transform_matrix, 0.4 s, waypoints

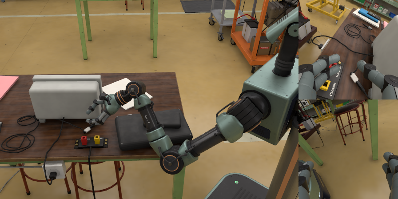R 366 -337 429, 52 77 -37, 75 -62 -23, 126, tips 0 -75 146, 12 74 147, -12 74 147. L 613 507 879, 58 61 -54, 80 -53 27, 32, tips 0 25 146, 12 -24 146, -12 -24 147. Camera -222 1075 1678, 54 -61 -59, -75 -66 0
right matrix: 0.405 0.751 0.521 0.366 0.153 -0.618 0.772 -0.337 0.901 -0.233 -0.365 0.429; gripper: 0.126; thumb: 0.000 -0.075 0.146; index: 0.012 0.074 0.147; middle: -0.012 0.074 0.147
left matrix: 0.121 0.805 0.581 0.613 0.595 -0.527 0.606 0.507 0.794 0.272 -0.543 0.879; gripper: 0.032; thumb: 0.000 0.025 0.146; index: 0.012 -0.024 0.146; middle: -0.012 -0.024 0.147

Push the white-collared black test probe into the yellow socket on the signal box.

right matrix: 0.404 0.752 0.521 0.366 0.153 -0.617 0.772 -0.337 0.902 -0.232 -0.365 0.429
left matrix: 0.123 0.928 0.352 0.654 0.884 -0.264 0.385 0.501 0.451 0.264 -0.853 0.838; gripper: 0.036; thumb: 0.000 0.027 0.145; index: 0.012 -0.026 0.146; middle: -0.012 -0.026 0.147
